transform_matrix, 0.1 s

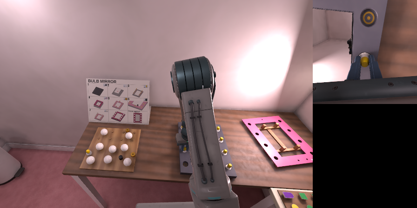R 456 -22 39, 0 0 -100, -8 100 0, 17. Base. Camera 5 148 782, 75 -2 -66, -2 -100 0
matrix: -0.997 -0.082 0.002 0.456 -0.082 0.997 0.001 -0.022 -0.002 0.001 -1.000 0.039; gripper: 0.017
base: 0.000 0.000 0.000

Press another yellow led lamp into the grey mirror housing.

matrix: -0.997 -0.082 0.003 0.456 -0.082 0.997 0.000 -0.022 -0.003 0.000 -1.000 0.036; gripper: 0.000
